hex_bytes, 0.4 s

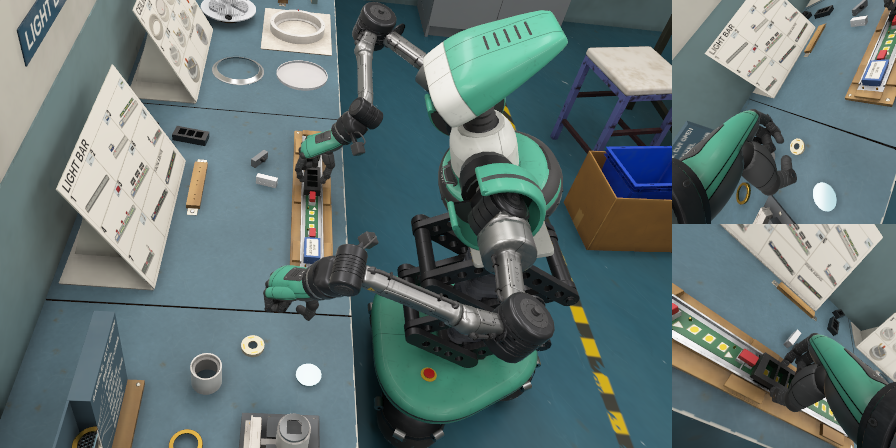R 67 1033 1216, 0 100 1, -100 0 -2, 21, tips 15 22 124, 15 71 126, 7 45 62, -10 42 56, -22 42 51. L 30 932 727, 1 100 0, 84 -1 -54, 11, tips 17 -29 106, 18 -65 108, 7 -44 74, -10 -40 66, -21 -39 59. Base. Camera 1852, 8 69 71, 99 -12 0

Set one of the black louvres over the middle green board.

8047FF816800800800C567F470B8327E48F0836800800800800800800800800800800800800800800800E4B800800800800800800800800800800800800800800800800800800
